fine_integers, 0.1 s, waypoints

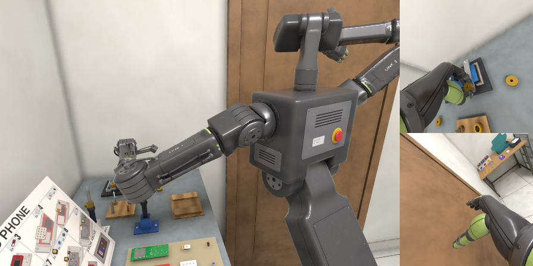R 216 -382 586, 82 -55 -14, -57 -80 -20, 96, tips 15 -12 123, 21 106 124, 4 106 125, -13 107 122, -28 104 102. L 497 435 60, -1 2 -100, -99 17 1, 18, tips 15 -31 124, 24 -63 125, 6 -64 125, -10 -41 58, -22 -41 53. Base. Camera -447 625 578, 83 -46 -32, -49 -87 -2
21582,-38197,58572,20298,-8561,18704,9600,1494,-1205,12306,2111,10566,12424,395,10633,12532,-1255,10669,12162,-2813,10437,10222,49732,43474,6006,-20206,24031,315,1804,1519,-3061,12373,2424,-6327,12515,631,-6403,12514,-987,-4071,5833,-2164,-4068,5300,0,0,0

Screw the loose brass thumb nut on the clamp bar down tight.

21526,-38221,58523,20306,-8580,18699,9600,1492,-1200,12307,2112,10562,12425,393,10631,12533,-1256,10666,12164,-2814,10435,10224,49832,43596,6016,-13519,28416,145,378,1582,-4124,12087,2305,-5656,12330,601,-5865,12292,-993,-4116,5738,-2144,-4119,5200,-70,-23,1
